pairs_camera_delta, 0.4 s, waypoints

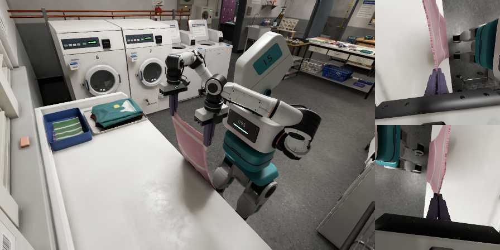R -73 -62 999, -6 82 57, -82 29 -50, 3. L 83 73 821, -6 82 57, 81 -29 50, 3. Base. Camera 1731, 6 -82 -57

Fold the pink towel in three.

R: position x=-29 y=+18 z=-12 rotation rx=+0.0 ry=+0.1 rz=+0.1 grip=-3 | L: position x=-29 y=+18 z=-12 rotation rx=+0.0 ry=-0.1 rz=+0.0 grip=-3
